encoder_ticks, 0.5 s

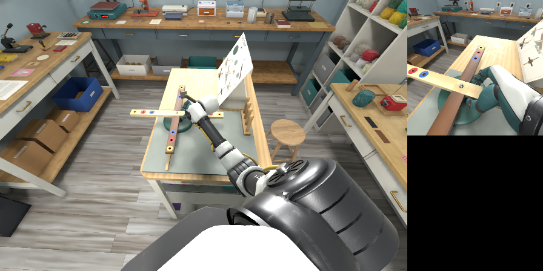R joints 20 18 85 18 -56 49, 601 -338 77, 36 44 -82, 78 -62 1, 40, tips 15 19 124, 23 73 126, 6 73 125, -10 43 56, -22 41 51. Torso joints 452. Base. Head -37 52. Camera 52 -50 668, 49 -37 -79, -60 -80 0
2270,2258,3018,2249,1415,2604,40,15,19,124,23,73,126,6,73,125,-10,43,56,-22,41,51,452,0,0,2048,1625,2635

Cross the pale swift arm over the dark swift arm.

2273,2263,3034,2251,1397,2609,48,15,15,124,24,78,126,6,79,125,-10,39,64,-21,39,57,452,0,0,2048,1625,2635
